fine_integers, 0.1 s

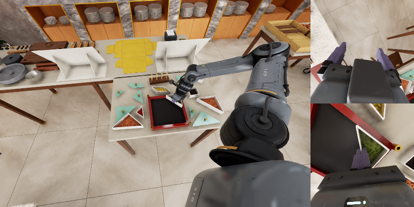R 296 -534 60, 21 -3 -98, -15 -99 0, 3. L 774 227 284, 50 0 -87, 0 -100 0, 94. Base. Head -61 58. Camera 193 -60 774, 25 -46 -85, -88 -48 0
29647,-53445,5962,31036,-2361,3274,330,77382,22726,28417,30319,8,8130,9400,0,0,0,-10675,10192

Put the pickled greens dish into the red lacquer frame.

29646,-53443,5561,31025,-2321,3286,0,77388,22713,28415,30317,8,8130,9400,-8,5,-3,-10667,10192
